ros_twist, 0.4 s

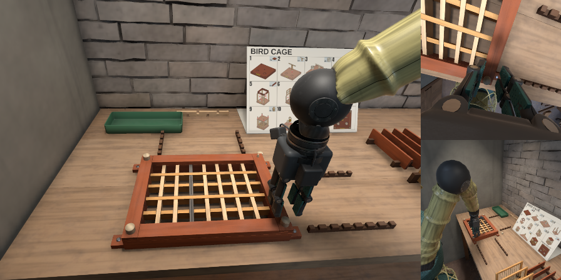R 472 -82 80, 1 0 -100, -13 -99 0, 32. Camera 190 153 450, 80 -20 -57, -21 -98 4

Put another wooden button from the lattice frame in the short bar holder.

twist: {linear: {x: -0.051, y: 0.013, z: -0.044}, angular: {x: 0.00, y: 0.00, z: 0.00}}
gripper: {position: 0.032}
